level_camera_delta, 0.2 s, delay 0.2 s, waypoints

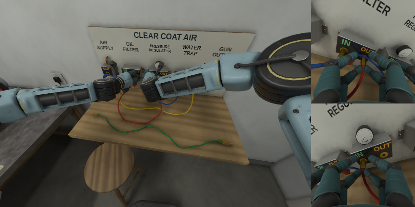R -14 318 512, -1 37 93, 90 40 -15, 23, tips 19 -20 131, 19 19 131, -19 8 131, -19 -10 131. L -119 318 523, 26 32 91, 90 -41 -12, 23, tips 19 20 131, 19 -19 131, -19 -8 131, -19 10 130. Base. Head 4 45. Camera 462, 0 70 71, 100 0 0

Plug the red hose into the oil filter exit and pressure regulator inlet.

R502500498502502500501t500500500i500500500m500451449r500548450 L500502502500500500501t500500500i500501500m500548450r500453453 B500500500
